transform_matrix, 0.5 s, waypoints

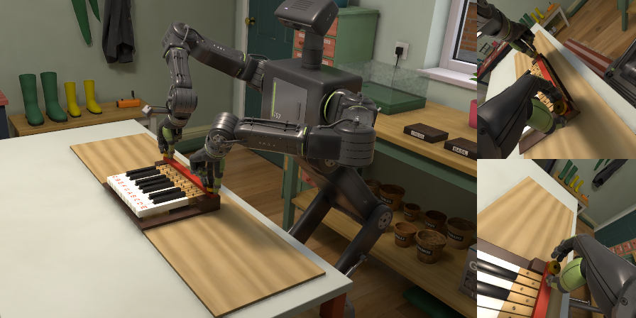R 437 -135 83, 0 -1 -100, -13 -99 1, 35, tips 15 22 124, 24 72 126, 7 72 125, -10 39 65, -21 38 59. L 441 133 84, 0 1 -100, 12 99 1, 34, tips 15 -22 124, 24 -71 125, 6 -71 125, -10 -39 65, -22 -39 59. Base. Camera 1068 1142 675, -53 -75 -40, -83 56 4
right matrix: 0.991 -0.133 -0.004 0.437 -0.133 -0.991 -0.010 -0.135 -0.003 0.010 -1.000 0.083; gripper: 0.035; thumb: 0.015 0.022 0.124; index: 0.024 0.072 0.126; middle: 0.007 0.072 0.125; ring: -0.010 0.039 0.065; little: -0.021 0.038 0.059
left matrix: -0.993 0.120 -0.004 0.441 0.120 0.993 0.006 0.133 0.005 0.005 -1.000 0.084; gripper: 0.034; thumb: 0.015 -0.022 0.124; index: 0.024 -0.071 0.125; middle: 0.006 -0.071 0.125; ring: -0.010 -0.039 0.065; little: -0.022 -0.039 0.059
base: 0.000 0.000 0.000

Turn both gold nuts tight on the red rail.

right matrix: 0.783 0.622 0.005 0.435 0.623 -0.783 -0.007 -0.134 0.000 0.009 -1.000 0.084; gripper: 0.034; ring: -0.010 0.040 0.066; little: -0.021 0.039 0.059
left matrix: -0.777 -0.629 0.000 0.439 -0.629 0.777 0.010 0.134 -0.006 0.008 -1.000 0.085; thumb: 0.015 -0.023 0.124; ring: -0.010 -0.040 0.065; little: -0.021 -0.039 0.059
